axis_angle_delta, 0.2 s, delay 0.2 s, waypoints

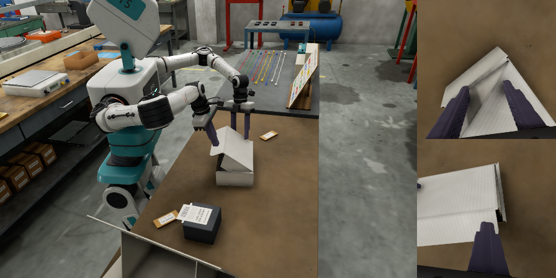R 409 -85 1006, 25 12 -96, -26 -95 -19, 0. L 504 121 913, 0 -26 -97, 87 -48 13, 58. Base. Camera 544 -1125 1700, -13 83 -54, 99 12 -5

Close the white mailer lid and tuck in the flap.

right position: -2.3 2.1 -2.9; rotation: -0.54 0.18 0.82 16.4
left position: -0.1 0.0 -0.2; rotation: 0.93 -0.35 -0.08 0.4; gripper: 5.8
